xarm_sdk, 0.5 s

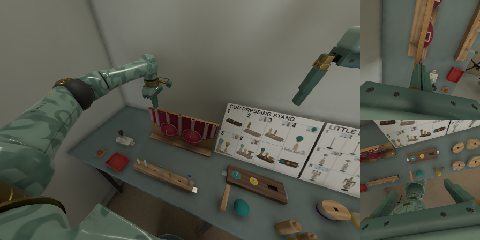R 432 -182 499, 0 0 -100, 0 -100 0, 110. L 583 357 256, 0 0 -100, -100 1 0, 1. Base. Head 22 42. Camera 132 31 636, 69 28 -67, 37 -93 0
right.set_servo_cartesian([432.5, -182.0, 498.8, 179.9, -0.1, 0.0])
right.set_gripper_position(850)
left.set_servo_cartesian([583.5, 357.1, 255.6, -179.8, -0.1, -90.3])
left.set_gripper_position(6)
base.move(0.0, 0.0, 0.0)
head.move(22.0, 42.0)

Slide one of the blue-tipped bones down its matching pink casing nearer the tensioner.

right.set_servo_cartesian([432.4, -182.2, 498.9, 179.9, -0.1, 0.0])
left.set_servo_cartesian([583.3, 357.0, 239.0, -179.6, 0.0, -90.3])
left.set_gripper_position(0)
base.move(0.2, 0.0, 0.0)
head.move(21.8, 41.8)
